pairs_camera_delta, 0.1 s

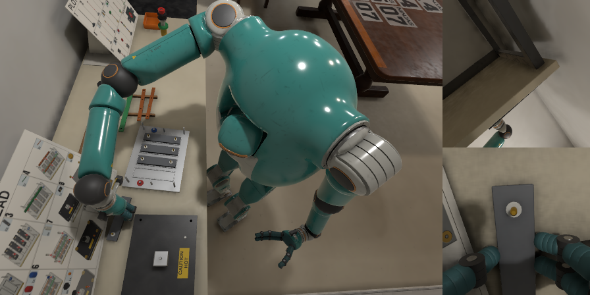R -329 214 722, -12 50 86, 98 17 4, 28, tips 0 -23 145, 12 23 146, -12 23 146. L 189 403 879, -90 20 -40, 44 36 -82, 126, tips 0 75 145, 12 -74 147, -12 -74 147. Base. Camera 1544, 12 -49 -86

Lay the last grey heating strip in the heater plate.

R: position x=+2 y=-3 z=-4 rotation rx=+0.1 ry=+0.2 rz=-0.1 grip=-16 thumb thumb_x=+0 thumb_y=+14 thumb_z=-6 index index_x=+0 index_y=-12 index_z=-4 middle middle_x=+0 middle_y=-12 middle_z=-4 | L: position x=+0 y=+0 z=+0 | base forward=+0 left=+0 turn_left=+0.0
